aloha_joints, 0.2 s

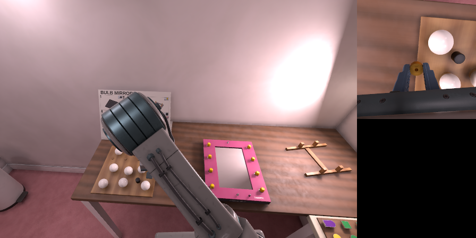R joints -54 44 -25 116 40 28 -5, 435 251 45, 1 0 -100, -8 100 0, 24. Torso joints 524. Base. Camera 7 149 782, 75 -2 -67, -2 -100 0
[-0.948, 0.770, -0.444, 2.025, 0.691, 0.490, -0.084, 0.22, 0.524, 0.000, 0.000, 0.000]

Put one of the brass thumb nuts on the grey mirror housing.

[-0.862, 0.696, -0.432, 2.138, 0.689, 0.439, -0.166, 0.00, 0.524, 0.000, 0.000, 0.000]
